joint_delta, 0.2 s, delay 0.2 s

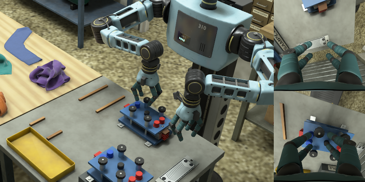R joints 71 22 -77 113 -104 102 163, 365 -15 125, 0 0 -100, -26 97 0, 38, tips 19 -27 131, 19 27 131, -19 27 131, -19 -27 131. L joints 84 61 -84 115 -92 92 -143, 432 231 144, 0 0 -100, -96 29 0, 37, tips 19 27 131, 19 -27 131, -19 -27 131, -19 27 131. Torso joints 744. Base. Camera 1442 819 1125, -63 -52 -58, -68 73 9

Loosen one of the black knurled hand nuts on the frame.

R483507488498479486537469t500518495i500474491m500474491r500526491 L500500500500500500500501t500500500i500499500m500499500r500501500 B500500500
